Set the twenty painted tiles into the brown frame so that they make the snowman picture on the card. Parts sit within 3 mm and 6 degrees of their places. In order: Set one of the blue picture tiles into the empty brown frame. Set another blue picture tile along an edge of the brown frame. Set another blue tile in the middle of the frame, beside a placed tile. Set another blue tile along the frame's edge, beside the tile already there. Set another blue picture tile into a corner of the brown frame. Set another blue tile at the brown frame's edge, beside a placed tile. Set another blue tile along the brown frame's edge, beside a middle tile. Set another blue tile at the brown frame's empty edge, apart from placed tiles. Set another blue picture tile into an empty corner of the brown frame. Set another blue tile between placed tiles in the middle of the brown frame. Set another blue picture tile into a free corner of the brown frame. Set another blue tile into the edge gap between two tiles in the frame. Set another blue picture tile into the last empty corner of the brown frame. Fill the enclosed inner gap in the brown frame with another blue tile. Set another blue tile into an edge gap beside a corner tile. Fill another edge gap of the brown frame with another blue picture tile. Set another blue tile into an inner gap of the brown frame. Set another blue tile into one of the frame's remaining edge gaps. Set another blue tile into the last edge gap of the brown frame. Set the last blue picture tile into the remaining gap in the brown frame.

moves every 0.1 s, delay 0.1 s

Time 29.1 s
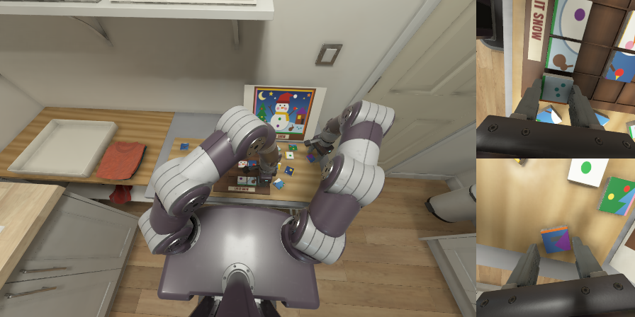C559 R601681363500600501464499593053e579572320 L529681326499600500506500600044e502563303

R498504500499499500500 L499503499
R497510500 L499507500499500500500
R497511500 L499508500
R498510500 L499507499
R499507499 L499506499
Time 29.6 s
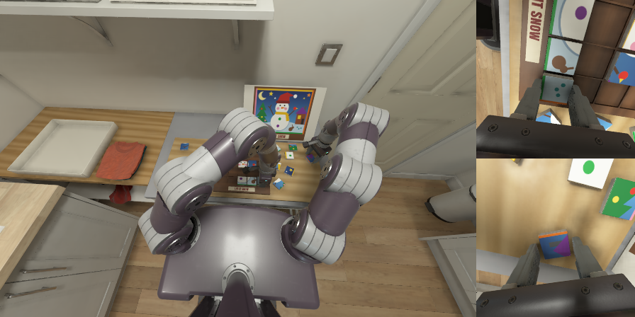C559 R600686363500600499464500593053e579575321 L529684326499600499506501600044e503565304

R500503499 L499504499
hold
L499500499
R499499499
hold
R499499499500499500485 L499500499500500500510
L499500499500500500509
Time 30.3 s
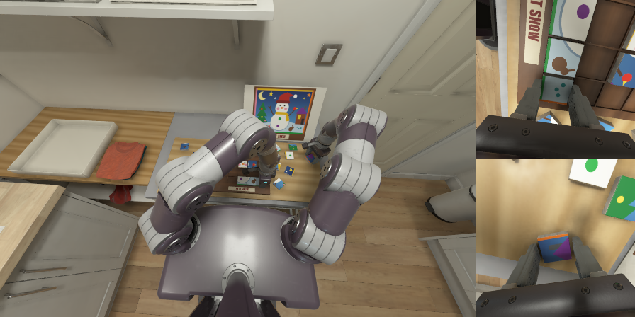C559 R600688363500600500463500593052e580577322 L529685326499600500506500600045e503567305

hold
hold
R499498499
R499493499500500500492 L499496499
R497488499500499500500 L497491499500499500500
R491482498500491500500 L489487498500494500500
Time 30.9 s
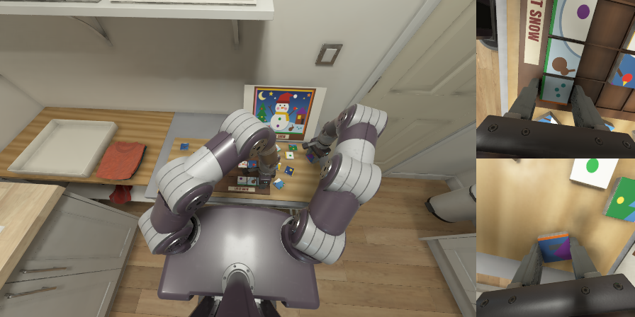C559 R600687363500600499463500593044e580576322 L529685326499600499506501600053e503566304

R482478496500482500500 L480486497500489500500
R471479494500469500500 L466487496500482500500
R462484493500458500500 L455490495500477500500
R457491493500454500500 L451495495501474500500
R456497493500453500500 L449499494501472501500
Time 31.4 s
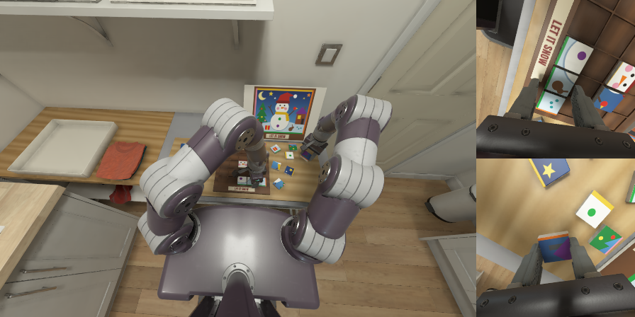C559 R586677361501600500420500560044e569565318 L513679324500600500475500597053e491557304

R457500492499452501500 L449499494500472501500
R456500492499451501500 L449499494500473501500
R456499492500452501500 L449500494500473501500
R456499491500452501500 L448500494500472500500
R456499492500452500500 L448500494500472500500
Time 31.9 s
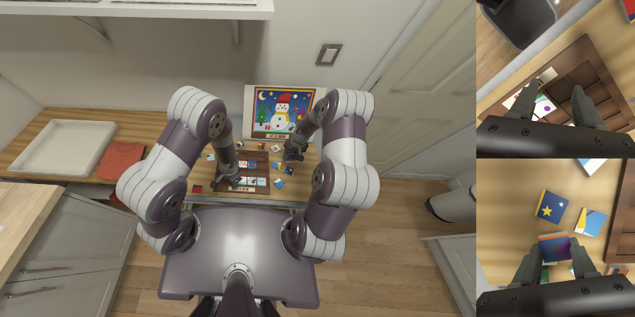C559 R562677357500600500404500473044e556561317 L486678321500600500430500571053e476553307

R456500492500452500500 L448500494500473501500
R457501492499452501500 L449501494500473501500
R458502493499453501500 L451503494500473501500
R462504493500457501500 L455503496500476501500
R468505494500464501500 L462504497500479501500
